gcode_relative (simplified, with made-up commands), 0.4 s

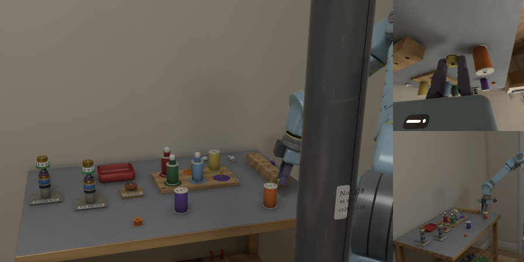R 568 -93 852, 7 25 -96, -96 27 0, 19. Base. Camera -416 413 1297, 92 -27 -28, -28 -96 0

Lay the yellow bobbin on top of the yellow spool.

G91 G1 X78.0 Y41.7 Z32.1 A0.0 B0.0 C0.0 S15.7
